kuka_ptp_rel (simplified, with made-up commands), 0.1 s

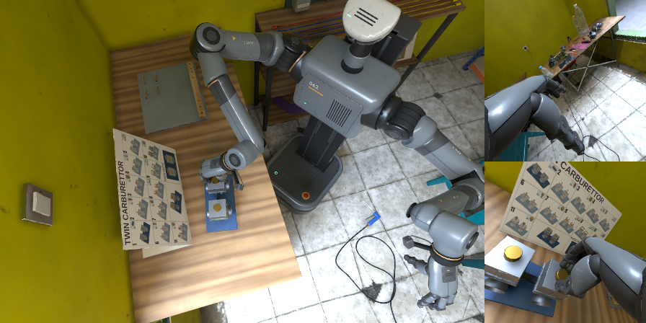R joints 108 60 -108 121 75 -87 135, 557 -157 146, 0 0 -100, 60 -80 0, 26, tips 17 24 124, 25 67 124, 6 67 125, -14 43 56. L joints -14 70 34 130 50 -104 64, 423 510 238, 1 0 -100, -64 -77 0, 96, tips 17 13 122, 29 -106 123, 6 -107 125, -18 -107 121. Torso joints 607. Base. Camera 710 149 1064, -27 -28 -92, -66 75 -3

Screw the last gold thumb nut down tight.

R: PTP_REL {A1 -0.93, A2 4.40, A3 -0.78, A4 2.59, A5 -5.81, A6 6.61, A7 -9.93}
R: GRIP(28.7)
R: SET_ring({ring_x 0.0, ring_y -1.0, ring_z 3.0})
L: PTP_REL {A1 -0.03, A2 -0.04, A3 0.06, A4 0.02, A5 0.00, A6 -0.01, A7 -0.03}
